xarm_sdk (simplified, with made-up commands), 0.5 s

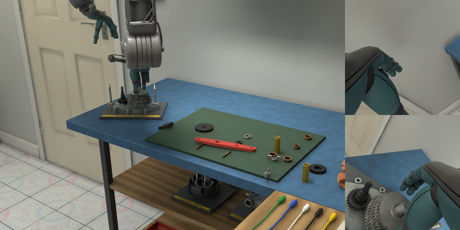R 213 88 889, 2 0 -100, 69 72 1, 82, tips 15 -3 125, 24 94 126, 7 94 125, -10 42 60. L 299 491 1012, 1 0 -100, -99 -17 -1, 96, tips 15 12 123, 21 -106 124, 4 -106 125, -13 -107 122. Base. Camera -648 -1366 1473, 53 76 -38, 81 -59 -5
right.set_servo_cartesian([213.0, 87.9, 889.0, 179.3, 0.5, 136.4])
right.set_gripper_position(727)
right.move_thumb(15.1, -3.2, 124.6)
right.move_index(24.2, 94.0, 125.6)
right.move_middle(6.7, 93.9, 125.3)
right.move_ring(-10.0, 42.0, 59.7)
left.set_servo_cartesian([299.2, 490.8, 1012.0, -179.6, 0.2, -80.2])
left.set_gripper_position(850)
left.move_thumb(15.1, 12.0, 123.1)
left.move_index(21.1, -105.7, 124.2)
left.move_middle(4.0, -106.2, 125.3)
left.move_ring(-12.5, -106.9, 121.5)
base.move(0.0, 0.0, 0.0)

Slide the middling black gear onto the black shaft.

right.set_servo_cartesian([212.9, 87.8, 904.9, 179.3, 0.5, 136.4])
right.set_gripper_position(708)
right.move_thumb(15.1, -1.0, 124.6)
right.move_index(24.2, 93.4, 125.7)
right.move_middle(6.6, 95.2, 125.3)
right.move_ring(-10.0, 40.7, 66.0)
base.move(-0.1, 0.1, 0.0)
